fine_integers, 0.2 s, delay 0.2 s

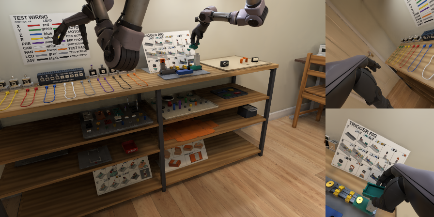R 493 -518 1045, 6 17 -98, 91 -41 -2, 31, tips 15 23 124, 22 69 125, 5 69 125, -12 43 55, -28 40 51. L 472 334 1141, 12 23 -97, -62 -74 -25, 96, tips 15 12 123, 26 -105 124, 5 -106 125, -16 -106 122, -40 -102 103. Base. Camera -479 715 1236, 67 -62 -39, -69 -72 -5
49326,-51757,104544,-25357,-16408,-2140,3086,1456,2336,12408,2247,6921,12530,500,6923,12504,-1181,4321,5543,-2776,4018,5063,47221,33391,114059,-27163,9777,-501,9600,1504,1199,12309,2592,-10543,12443,500,-10620,12530,-1612,-10633,12168,-3972,-10203,10318,0,0,0

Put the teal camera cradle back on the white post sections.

48462,-53966,103596,-23790,-15532,-5434,1608,1793,5334,11393,2152,5371,12019,500,5363,11911,-1171,4325,5536,-2754,4026,5056,47225,33412,114068,-27145,9763,-494,9600,1500,1194,12310,2592,-10540,12445,500,-10616,12531,-1611,-10632,12169,-3972,-10201,10319,-3,-12,0
